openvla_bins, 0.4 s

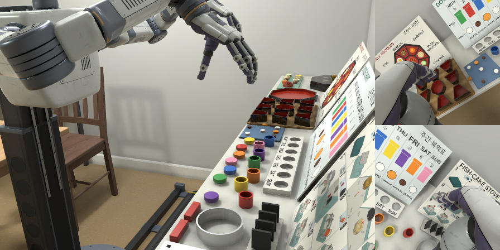R 86 -110 778, 5 94 33, 92 8 -38, 96, tips 15 -12 123, 21 106 124, 4 106 125, -13 107 122, -28 104 102. L 126 -326 1300, 5 94 33, -92 -8 38, 96, tips 15 12 123, 21 -106 124, 4 -106 125, -13 -107 122, -28 -104 102. Base. Camera 459, -5 -94 -33

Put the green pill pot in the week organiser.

128 128 128 128 128 128 255 128 128 128 128 128 128 128 128 128 128 128 128 128 128 128 128 128 128 128 128 128 255 128 128 128 128 128 128 128 128 128 128 128 128 128 128 128 128 119 128
